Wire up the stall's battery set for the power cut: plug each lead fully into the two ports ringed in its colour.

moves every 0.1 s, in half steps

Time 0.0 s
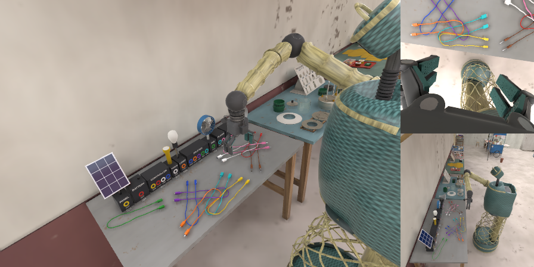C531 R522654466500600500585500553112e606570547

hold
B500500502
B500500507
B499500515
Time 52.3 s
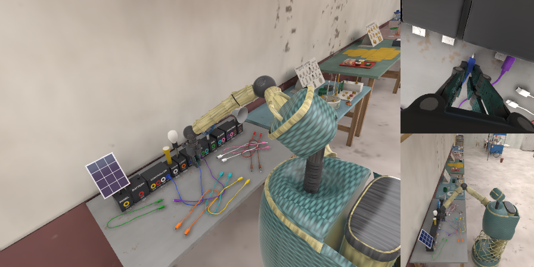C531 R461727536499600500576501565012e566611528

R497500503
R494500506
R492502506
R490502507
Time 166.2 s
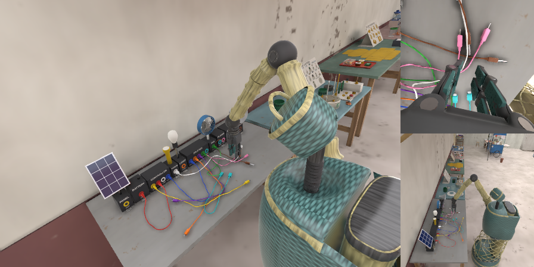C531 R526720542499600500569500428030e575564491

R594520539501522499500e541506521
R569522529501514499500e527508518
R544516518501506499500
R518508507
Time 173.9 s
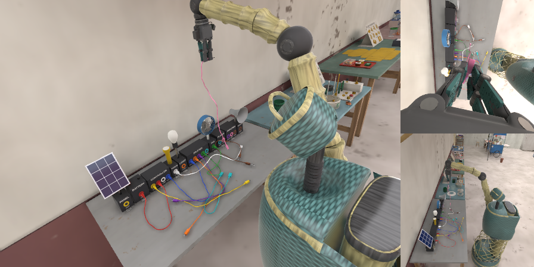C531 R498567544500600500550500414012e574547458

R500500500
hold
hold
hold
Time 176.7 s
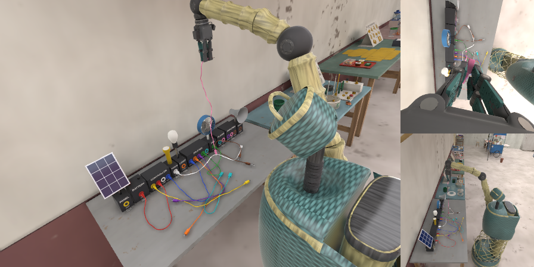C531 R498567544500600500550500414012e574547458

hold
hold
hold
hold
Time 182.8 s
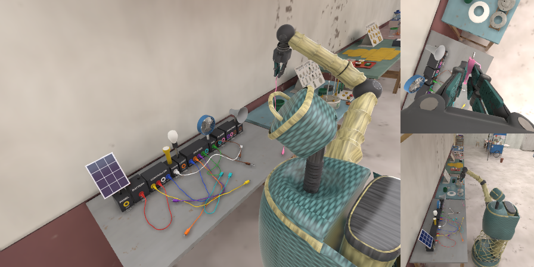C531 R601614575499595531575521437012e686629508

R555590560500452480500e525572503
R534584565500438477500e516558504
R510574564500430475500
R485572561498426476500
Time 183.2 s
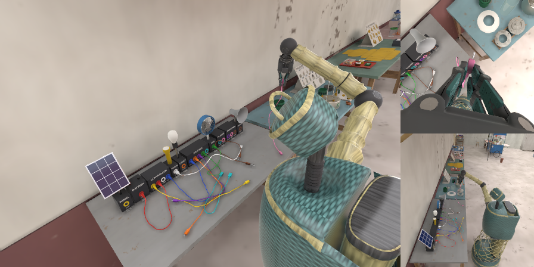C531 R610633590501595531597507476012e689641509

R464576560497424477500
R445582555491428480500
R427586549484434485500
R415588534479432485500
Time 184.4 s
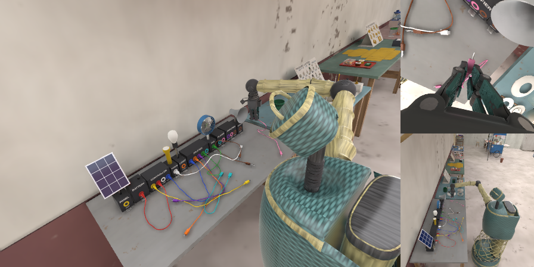C531 R565692592505600508551490586012e664630524

R419604485503528500500e435492531
R424606509503534500500e415490537
R422602527504536499500e400496542
R428588539504524499500e400504539
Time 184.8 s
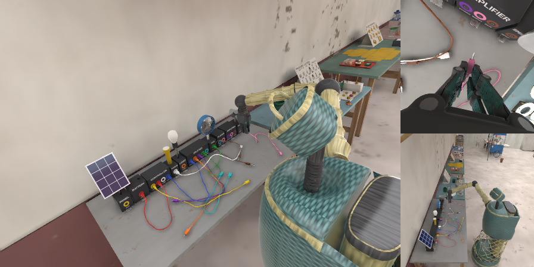C531 R548715593509599508569488572012e646628532

R435576543504512499500e408512533
R452552537503508500500
R469530528501510501500
R480510517503510503500
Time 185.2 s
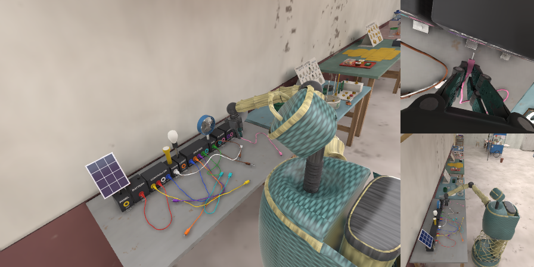C531 R538727601511599509574486566012e629630538

hold
hold
R499500499
hold
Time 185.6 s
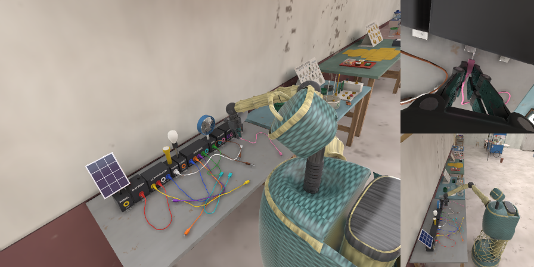C531 R537728602510599510576486564012e628630538

R496498501
R494494503499500499500
R492492503
R490494504
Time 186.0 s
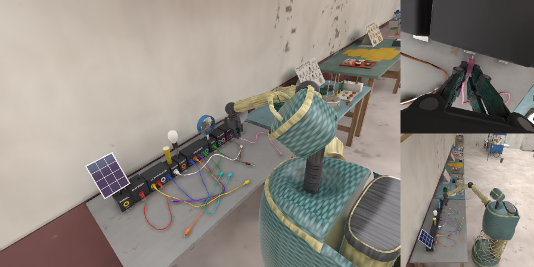C531 R536727602511599509576486564012e627630538

R493496507
R494498509
R492498509
R489498511
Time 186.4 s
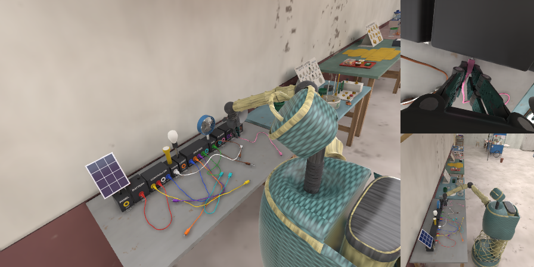C531 R535727603511599508575486564012e624630539

R487500516
R485500518
R499502501501500501500
R499502501504500501500
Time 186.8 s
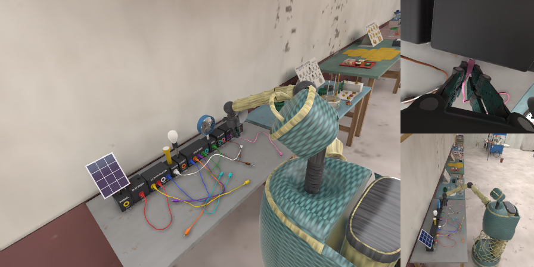C531 R535726603512599507575487564012e623630539

hold
hold
R499496499
hold
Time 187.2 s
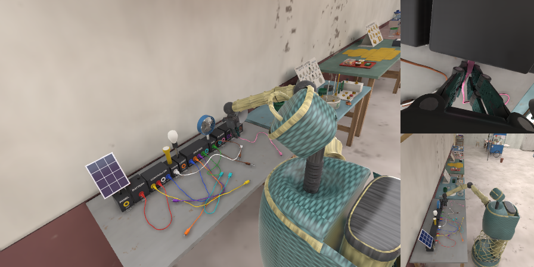C531 R535727604512599508575486564012e623629539

R500496497503500503500
R501494496503500503500
R501494496
hold
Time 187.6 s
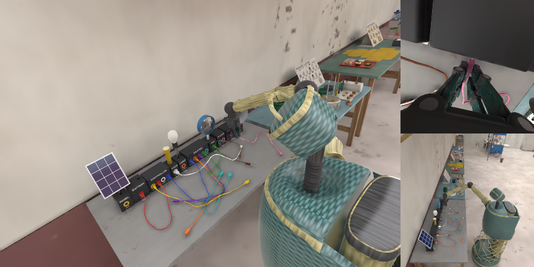C531 R535727604511599509575486564012e625629538

R497496500
hold
R497498500
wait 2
R496498501
R497498503
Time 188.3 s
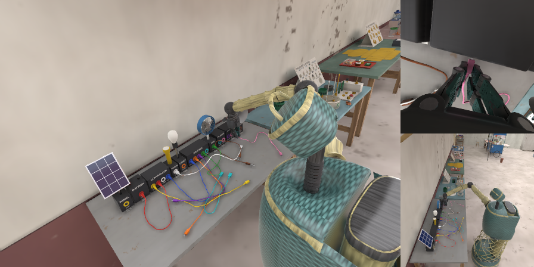C531 R535727604511599508576486564012e625629538

R497496506
R500496506
R499496504
R496496501
R494496500
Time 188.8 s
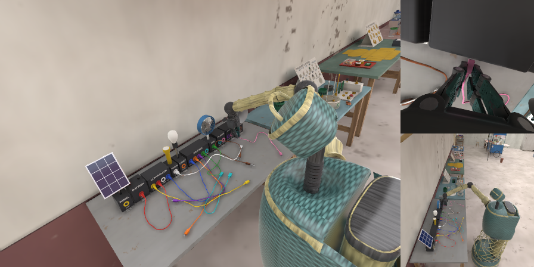C531 R535727604511599508575486564012e624629538

R492496500
R492496500
R492496500
R492496500
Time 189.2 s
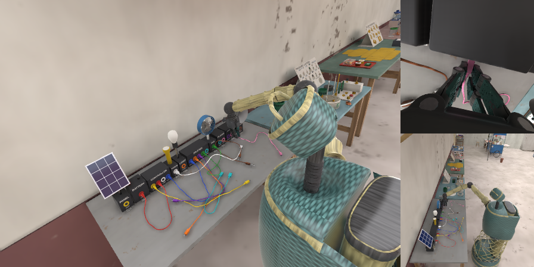C531 R534727604512599508576486564012e624629539

R494494500
R494494503
R492494506
R490494507
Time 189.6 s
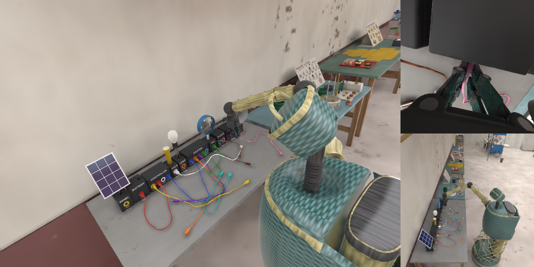C531 R534727604512599508576486564012e623629539

R490494510
R490494510
R489494511
R486496514
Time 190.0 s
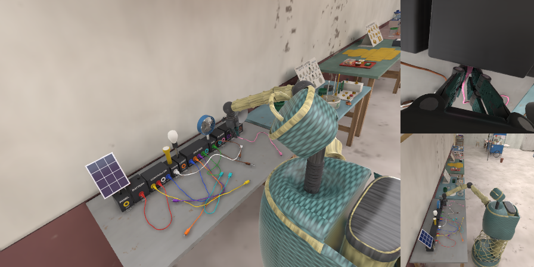C531 R534727605512599507575486564012e621629539

R482496516
R480496517e492506503
R482494518
R499502501500500500500
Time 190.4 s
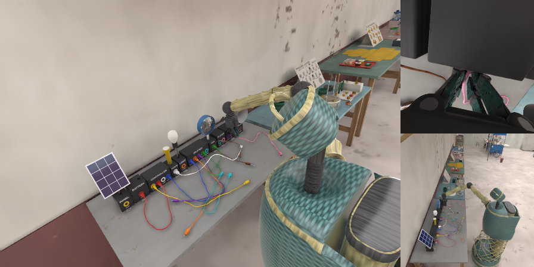C531 R533727606513599507576486564012e620630539

hold
hold
hold
R496502501
hold
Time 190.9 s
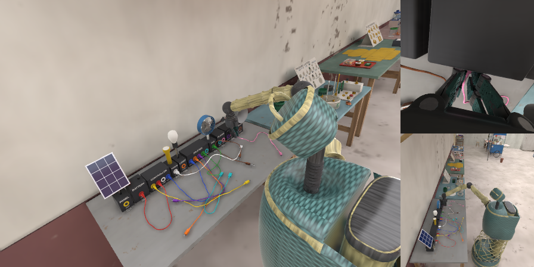C531 R533727606512599507576486564012e620630539

R499502501
R500502500
hold
hold
R497500500
hold
hold
R500500500
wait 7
R499500499500500500510
R499500499500500500508
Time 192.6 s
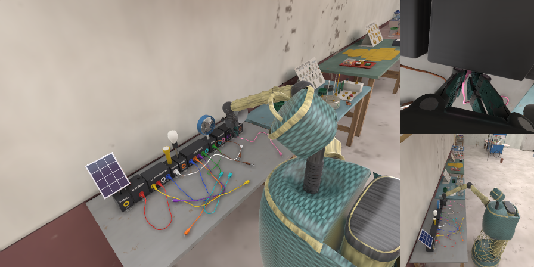C531 R533727606512599507576486564012e621630539

hold
hold
R500494497500500500510
R503478491
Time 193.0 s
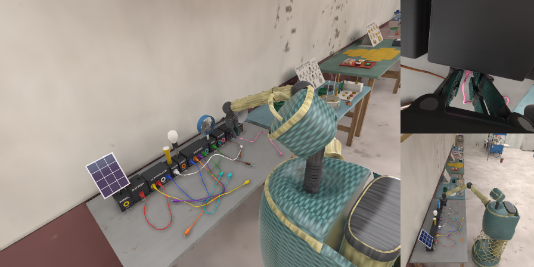C531 R533727606512599507576486564024e621630539

R503464480500504500500
R500460458500514500500
R495466436499528501500
R490480417499548501500e523480489
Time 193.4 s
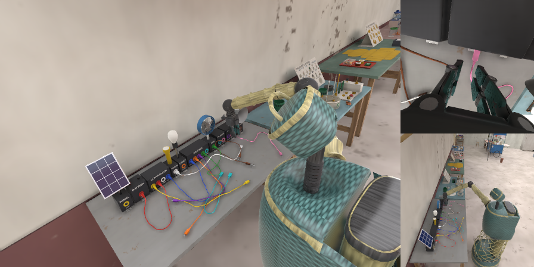C531 R533720597512599506582487555030e625624537

R484494405497564503500e517486491
R481500405499572504500e515482490
R484500411500574506500e513482490
R484498414500574506500e515484490
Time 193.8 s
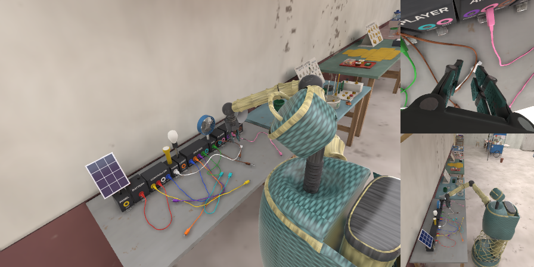C531 R529719577510599500599490507030e628620535

R485500415500576506500
R485504415501576507500
R484506411503572506500e510478487
R482514404504570504500e501478490
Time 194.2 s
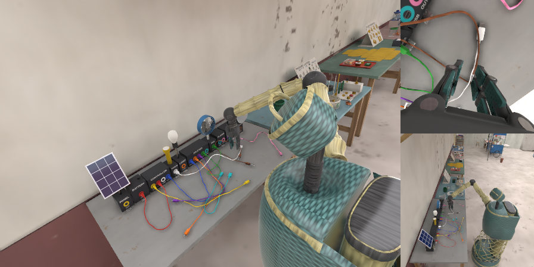C531 R526720558504600497588495452030e631615532

R484520408504562504500e494478492
R488520427501542501500e490484496
R491516452499520501500
R496510476499508501500
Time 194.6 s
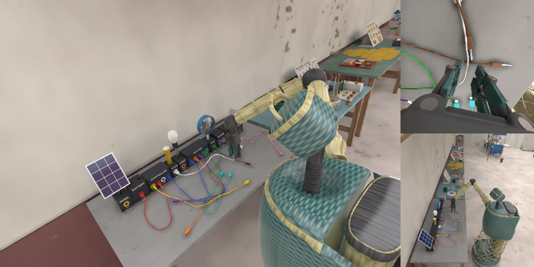C531 R524724542502600498568497426030e629612531

hold
hold
R500500500500500500490
R504510504
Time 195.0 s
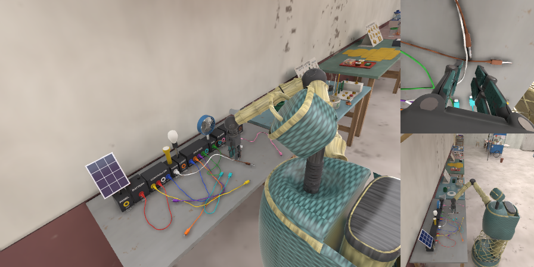C531 R524724542502600498567497426030e629612531

R507520510501500501500
R507526510
R507528507
R503526503
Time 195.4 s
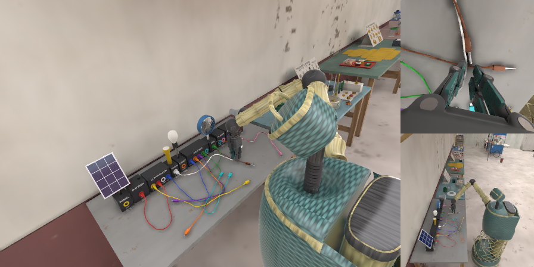C531 R525730544501600499567498426020e629614531

R500520500e497512506
R501512499
R501504499
hold
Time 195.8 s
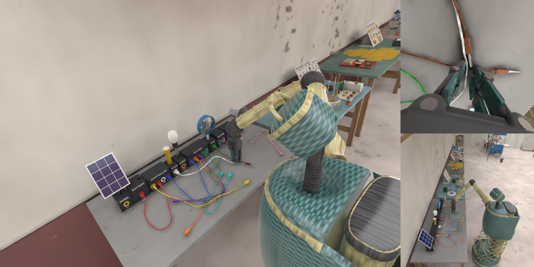C531 R526733544501600499567498426020e629615532

R499498499500498500480
hold
R499500499500500500500
hold
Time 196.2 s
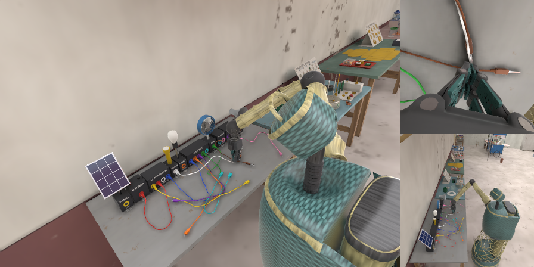C531 R526733544501600499567498426001e629615532

hold
hold
hold
R493488504
R484478507501500501500
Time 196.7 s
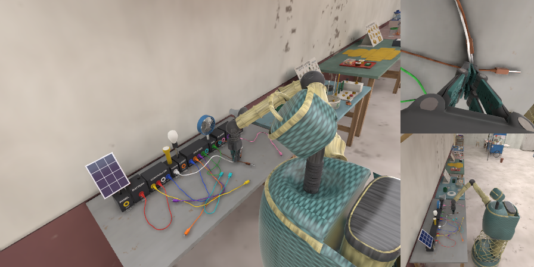C531 R525732544501600499567498426001e628615532

R475476509
R469480509
R458486509e460494506
R448492507e451496507
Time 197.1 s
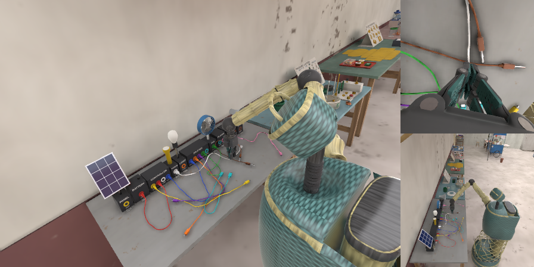C531 R518727546501600499567499426001e623613532

R439496505e439496507
R432498503e435498506
R432498503e435500506
R436498505e439502505
